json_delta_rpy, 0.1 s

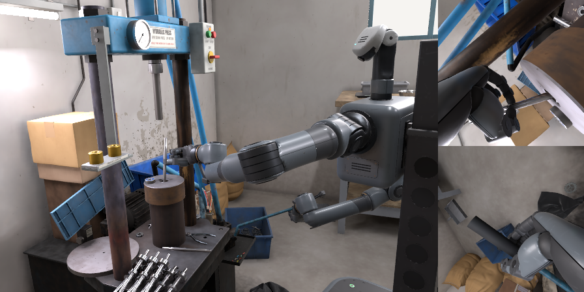R 431 -154 513, 79 -61 0, -12 -16 -98, 18, tips 17 30 123, 25 64 124, 6 64 124, -14 64 121. L 655 395 816, 73 67 -9, -65 74 17, 0, tips 18 -34 108, 25 -53 109, 6 -45 63, -14 -43 56. Base. Camera -315 1150 1168, 66 -71 -24, -74 -67 -4

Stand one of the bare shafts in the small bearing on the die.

{"left": {"position": {"x": -0.7, "y": 1.6, "z": 0.4}, "rotation": {"roll": -0.7, "pitch": -1.5, "yaw": 1.1}}}
